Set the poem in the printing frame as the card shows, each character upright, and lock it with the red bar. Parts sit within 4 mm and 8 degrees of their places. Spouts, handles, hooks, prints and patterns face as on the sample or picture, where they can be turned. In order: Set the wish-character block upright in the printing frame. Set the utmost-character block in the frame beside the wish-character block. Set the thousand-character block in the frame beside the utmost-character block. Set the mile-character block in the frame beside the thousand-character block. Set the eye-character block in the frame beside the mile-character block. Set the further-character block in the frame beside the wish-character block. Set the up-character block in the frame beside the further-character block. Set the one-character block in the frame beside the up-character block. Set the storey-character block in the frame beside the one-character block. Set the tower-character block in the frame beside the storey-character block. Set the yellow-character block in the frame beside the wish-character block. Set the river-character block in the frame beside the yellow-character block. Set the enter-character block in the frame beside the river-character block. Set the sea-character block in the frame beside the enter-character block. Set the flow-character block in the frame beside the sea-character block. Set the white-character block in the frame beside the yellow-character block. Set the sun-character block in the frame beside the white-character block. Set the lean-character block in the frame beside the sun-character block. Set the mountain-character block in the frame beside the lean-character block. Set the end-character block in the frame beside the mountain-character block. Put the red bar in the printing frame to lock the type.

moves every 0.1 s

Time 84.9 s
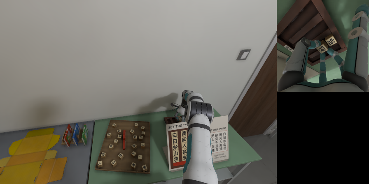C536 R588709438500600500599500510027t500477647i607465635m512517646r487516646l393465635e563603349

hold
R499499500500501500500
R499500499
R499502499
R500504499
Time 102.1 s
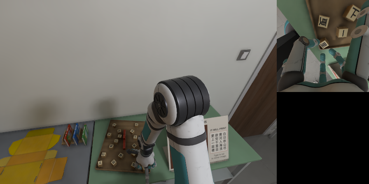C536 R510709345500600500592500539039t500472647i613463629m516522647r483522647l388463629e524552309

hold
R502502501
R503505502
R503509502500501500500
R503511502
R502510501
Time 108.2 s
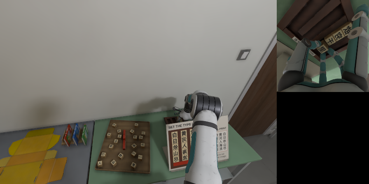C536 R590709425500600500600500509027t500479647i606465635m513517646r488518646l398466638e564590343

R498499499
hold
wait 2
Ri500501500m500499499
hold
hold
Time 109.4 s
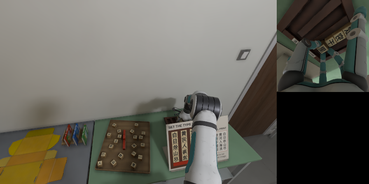C536 R589711425500600500600500508027t500479647i604466637m513518647r488518647l398466638e564591344

R500504500
R500503501
R500501502
R499500502
hold
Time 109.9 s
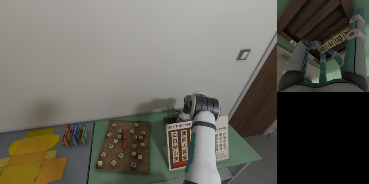C536 R589712426500600500600500508027t500479647i603467637m513518647r488518647l398466638e564593345

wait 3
R500498499t500502499i502499499m500499499r500498499
Rt500501500i501500500m500499500r500499500
R500498499t500499500m500501500r500501500
Rm501501500r499501500
Rt500499500m501501500r499501500
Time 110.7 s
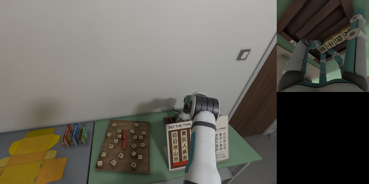C536 R589712426500600500600500508029t500477647i603467638m513518647r487519647l398466638e564593345

R500497499t500499500m501501500r499501500
R499492499t500498500m501502500r499502500
R498487499t500499500i503499498m501501500r499501500l498499498
R494481499500499500500t500496500i506498495m502503500r497503500l494498495
R488478500500497500500i508497493l492498494
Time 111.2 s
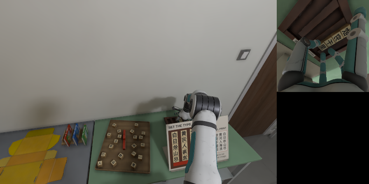C536 R588707426500600500600500508034t500475647i605467636m515520647r486521647l396466636e563590343

R476477500500495500500l493498494
R464479499500493500500i505498495l495499496
R452484499500490500500l497499497
R443490500500488500500
R437495500500487500500
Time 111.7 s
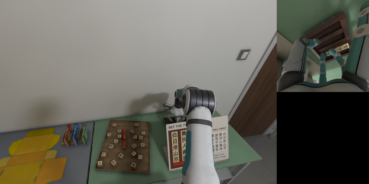C536 R568699427500600500597500523039t500472647i612464630m516522647r484523647l388464630e552581341

R436497500500486500500
R435499499500486500500
R435499500500487501500
R436499500500487501500
R436499500500486501500
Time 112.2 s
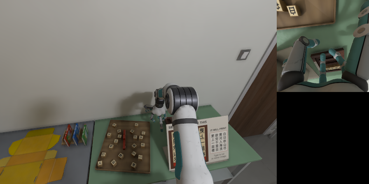C536 R533698427500600500588500547039t500472647i612464629m516522647r484523647l388464629e537579341

R436499500500486500500
R436499500500486500500
R436499499500486501500
R436499499500487501500
R436499500500487501500
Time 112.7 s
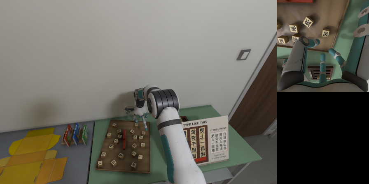C536 R499698427500600500573500568039t500472647i612464629m516522647r484523647l388464629e521583341

R436500500500486500500
R437500500500486500500
R438501500500487501500
R442505500500488501500
R449510500500489501500
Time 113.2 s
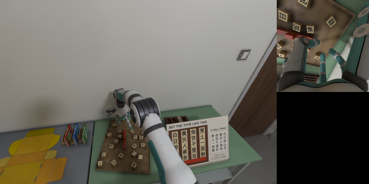C536 R465699427501600500555500584039t500472647i612464629m516522647r484523647l388464629e505596342

R460514499500491501500
R472516499501494501500
R485515499501497501500
R494512499
R499507500500499500500
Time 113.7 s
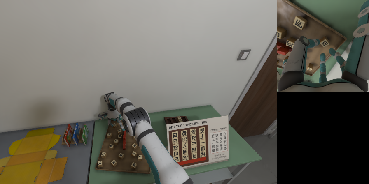C536 R452707427500600500546500589039t500472647i612464629m516522647r484523647l388464629e498609343

R500503500
hold
hold
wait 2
R502499499
R503499499
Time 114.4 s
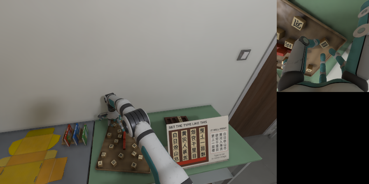C536 R451709427500600500545500589039t500472647i612464629m516522647r484523647l388464629e498611343

hold
R502498499
hold
hold
R500502500
R500505502
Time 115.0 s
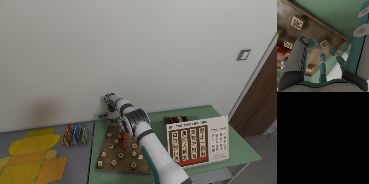C536 R451709428500600500545500589039t500472647i612464629m516522647r484523647l388464629e498611343

R500509502500501501500
R500510502
R500509501
R501508500t500503500m499498500r501498500
R501504499t500506500m497495500r503496500
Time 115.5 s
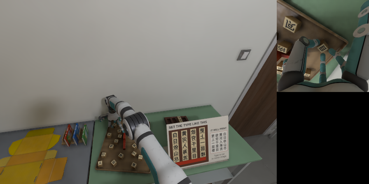C536 R451714429500600500546500589037t500474647i612464629m516521647r484522647l388464629e498617344

R501502499t500506500r503496500
Rm497496500r503496500
Rt500502499i499500501m498498499r501498499l500500501
Rt500502499l502500502
Ri498500502l502501502
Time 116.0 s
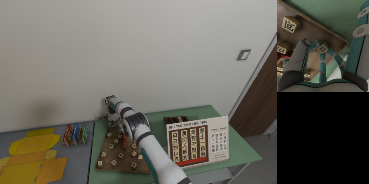C536 R451715429500600500546500589028t500478647i612464630m513518647r487519647l388463630e498618344

Ri498501502m500499500l503501502
hold
R501496499l501500501
R501493499
R502488499
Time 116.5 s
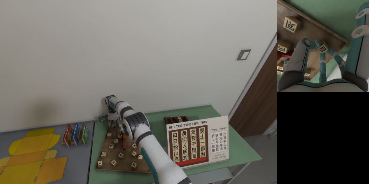C536 R451714429500600500546500589029t500478647i610465632m513518647r486519646l390464632e498617344

R502483499
R501480499
R501482498
R501486499
R501491499
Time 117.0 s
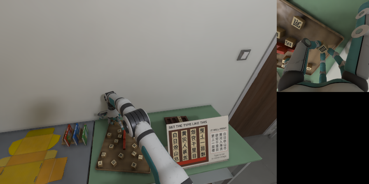C536 R451706429500600500546500589029t500478647i610465632m513518647r486519646l391464632e498611344

R501495499
hold
hold
hold
R503498499500499500500t500503498i498500502m499497498l502501501
R507495499500498500500t500504498i496501503r501498499l504501503
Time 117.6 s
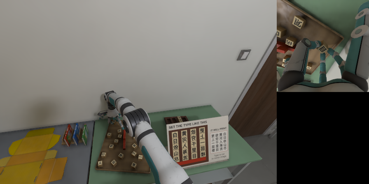C536 R451705429500600500545500589028t500479647i610465632m513518647r486519646l392465633e498610343

R515490498500494500500m499497498l505502504
R524485497500490500500
R537483496500484500500i496501503l503501503
R549484495500479500500i496501503l503501502
R559488495500475500500
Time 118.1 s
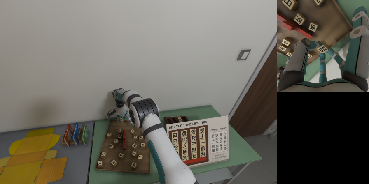C536 R469698427500600500519500598028t500479646i603466637m513517646r487519646l398467638e506595342

R563493495500473500500
R565497494500472499500
R566498494500472499500
R566498494500471500500
R566499495500471500500
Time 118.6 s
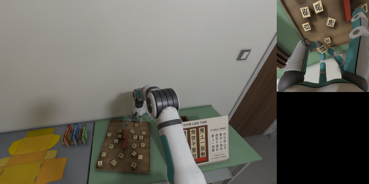C536 R504697425499600500468500595028t500479646i602467638m513517646r487519646l398467638e522581340

R566499495500471499500
R566499495500471499500
R566499494500471499500
R566499494500471500500
R565499494500471500500
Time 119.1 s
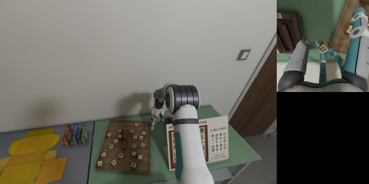C536 R538697422499600500424500565028t500479646i602467638m513517646r487519646l398467638e538576339

R565499495500471499500
R565499495500471499500
R565499494500472499500
R564501494500472499500
R560503495500473500500
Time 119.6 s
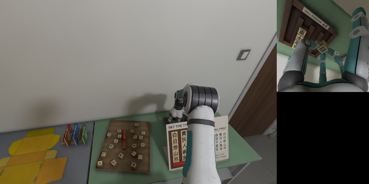C536 R572697420500600500402500518028t500479646i602467638m513517646r487519646l398467638e553576338

R552507495500477500500
R542509496501482499500
R528512497501487499500
R517514498500492499500
R507515499
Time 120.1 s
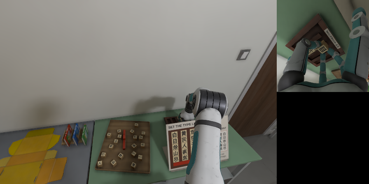C536 R589703419500600500400500493028t500479646i602467638m513517646r487519646l398467638e563582339

R502514499
R500511498501500500500
R500507499
R500503499
R499501499
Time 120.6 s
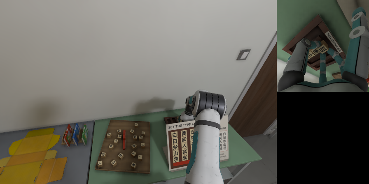C536 R590709419500600500400500492028t500479646i602467638m513517646r487519646l398467638e564585341

R499500499
hold
hold
R500499499
hold
R499499499
hold
R499499499
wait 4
Rm500498499r501497499
hold
hold
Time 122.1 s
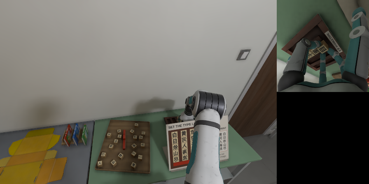C536 R589709419500600500400500492028t500479646i602467638m513518646r487518646l398467638e564585341

R500500499500501500500
R500501499500502500500
R500502499
R499503499
R499505499
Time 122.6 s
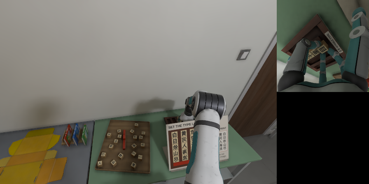C536 R589710419500600500400500494028t500479646i602467638m513518646r487518646l398467638e564586341

R500505500
R500503501
R500501501
R499500501
R500499501
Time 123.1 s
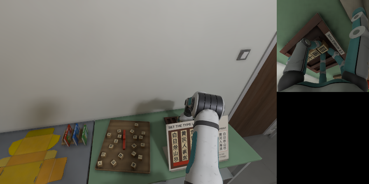C536 R589712419500600500400500494028t500479646i602467638m513518646r487518646l398467638e564588342

hold
hold
hold
Rt500502499m500499500r500499500
R499498499t500499500m500499500r501500500
Rm500501500r500501500
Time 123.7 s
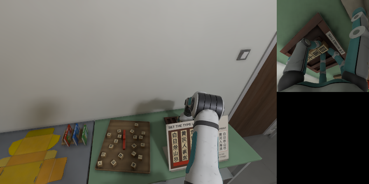C536 R589712420500600500400500494028t500478646i602467638m513518646r487519646l398467638e564588342

Rt500499500m501501500r499501500
R500498499t500499500
R500497499m501501500
R500493499t500498500i502499499l498499499
R499487499i506498495m501501500r499501500l494498495
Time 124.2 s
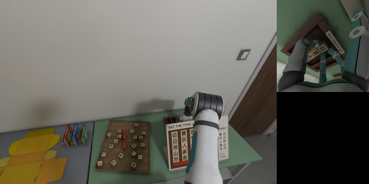C536 R589712420500600500400500494031t500477647i602467638m514519646r486520646l398467638e564587342

R494481499500501500500t500496500i507498494m502503500r498503500l492497494
R487478499i507498494m502503500l492498494
R475478497500502500500l494498495
R463480496500504500500i503499497r499501500
R450484494500506500500i502500498
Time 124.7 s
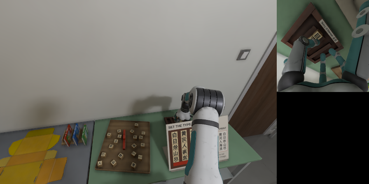C536 R579701419500600500400500498039t500472647i611464630m516522646r484522646l389464631e558579338

R441489491499506500500l498499498
R437494487499507500500l497499497
R436497484500507501500
R437499480500507501500
R438499476500507501500
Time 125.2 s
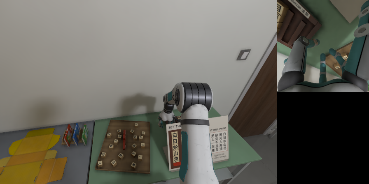C536 R547698412500600500401500510039t500472647i613464629m516522646r484523646l389464631e543570334

R441499470500507500500
R444498465500507500500
R447498460500507501500
R451499455500507501500
R457499450499507501500
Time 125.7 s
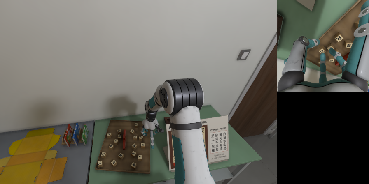C536 R517698393501600501403501524039t500472647i613464629m516522646r484523646l389464631e529561324

R461499447499507501500
R465500444500507501500
R469502442500508501500
R475506445499507501500
R480511450499507501500
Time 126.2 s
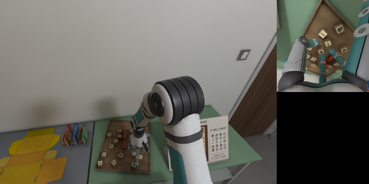C536 R499699364500600500407500537039t500472647i613464629m516522646r484523646l389464631e522553310

R485515461499505500500
R490517472500504500500
R495516483
R499512492500501501500
R501507497
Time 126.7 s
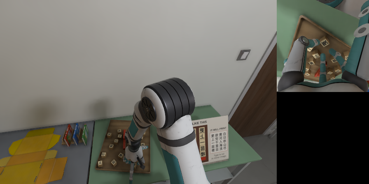C536 R494707351500600501410500543039t500472647i613464629m516522646r484523646l389464631e516554310

R501504499
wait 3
R501499499
hold
R502499499
hold
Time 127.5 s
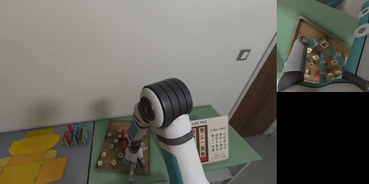C536 R494709350500600500410500543039t500472647i613464629m516522646r484523646l389464631e516555310

hold
hold
R499502499
R498505498
R498509498
R499511498
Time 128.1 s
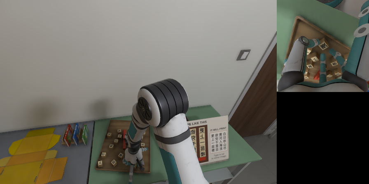C536 R493711350500600500410500543039t500472647i613464629m516522646r484523646l389464631e515556312

R499510498
R500508499t500502500m499499500r501499500l498500498
R501505500t500505500m497497500r503496500
Rt500505500
R501500499t500505500m497496500r503496500l498499498
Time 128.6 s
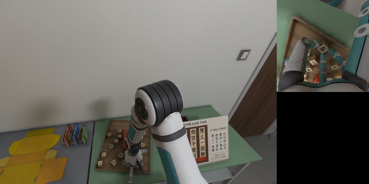C536 R493715350500600500410500543033t500476647i613464629m515520646r486520647l390464632e513558315

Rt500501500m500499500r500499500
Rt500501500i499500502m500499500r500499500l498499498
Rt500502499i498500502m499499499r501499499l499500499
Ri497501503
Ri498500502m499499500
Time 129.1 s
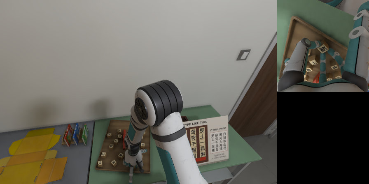C536 R492715350500600500410500543029t500478647i610464632m513519646r487519646l390464632e513558315

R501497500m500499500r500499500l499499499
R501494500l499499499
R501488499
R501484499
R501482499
